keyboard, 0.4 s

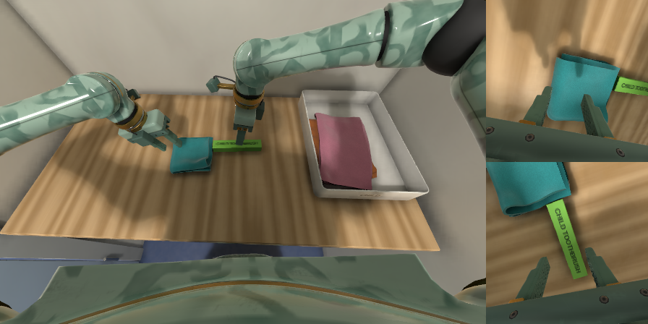R -7 398 332, -14 99 2, 8 -1 100, 56. L -219 424 305, 29 95 11, 95 -30 4, 46. Base. Camera 485, 0 87 50, 100 0 0

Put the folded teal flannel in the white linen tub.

R> f1 L> a1 f4
